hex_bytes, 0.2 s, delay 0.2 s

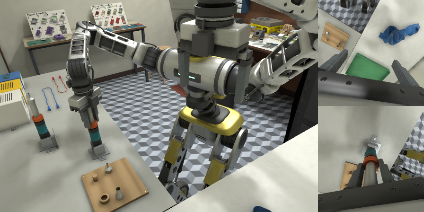R -273 466 694, 0 100 0, 46 0 89, 37. L 90 205 407, 0 100 0, 75 0 -66, 110. Base. Camera 614, -3 51 86, 100 5 0

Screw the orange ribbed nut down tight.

7FD80A8038027FC990C2A800800800800800800000800800800
